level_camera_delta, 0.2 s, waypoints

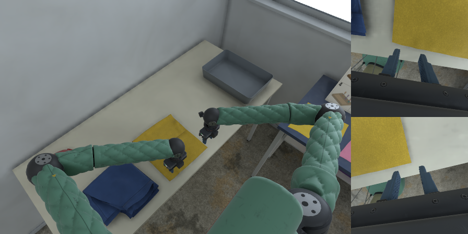R 170 1128 671, 0 100 0, 73 0 68, 39. L -8 1128 505, 0 100 0, 73 0 68, 39. Base. Camera 1219, 0 81 59, 100 1 0

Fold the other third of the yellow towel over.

R496507496 L497506497 B500500500
